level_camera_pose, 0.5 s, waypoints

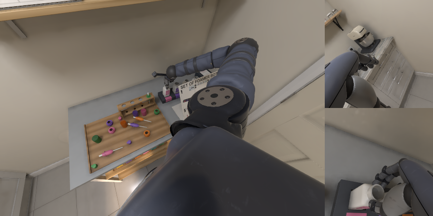R 33 576 607, -1 100 -2, -5 2 100, 25, tips 14 26 124, 24 66 126, 7 65 125, -10 43 56, -22 42 51. L -553 317 -188, -33 94 10, 90 34 -26, 96, tips 15 12 123, 21 -106 124, 4 -106 125, -13 -107 122, -28 -104 102. Base. Head -54 55. Camera 703, 0 82 57, 100 0 0
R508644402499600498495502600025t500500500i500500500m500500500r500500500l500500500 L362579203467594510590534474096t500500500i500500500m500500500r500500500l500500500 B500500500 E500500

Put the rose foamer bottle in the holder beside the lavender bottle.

R508646401500600501495499600010t502513497i499491498m500495498l501499500
